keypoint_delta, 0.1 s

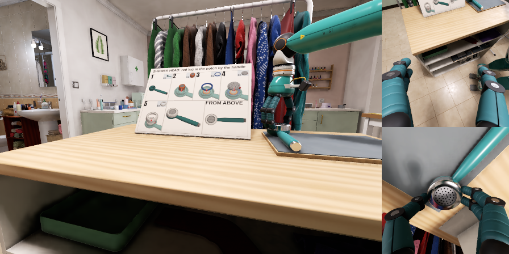R 283 73 537, -1 100 3, -90 1 -44, 60, tips 0 -40 145, 12 37 146, -12 36 146. L -421 -104 62, 46 66 60, 75 6 -65, 126, tips 0 75 145, 12 -74 147, -12 -74 147. Base. Head -45 9. Camera 984, 0 15 99, 100 0 0

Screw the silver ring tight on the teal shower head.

R499508499495500471508499533t500533491i500475495m500476495 L500500501 B500500500
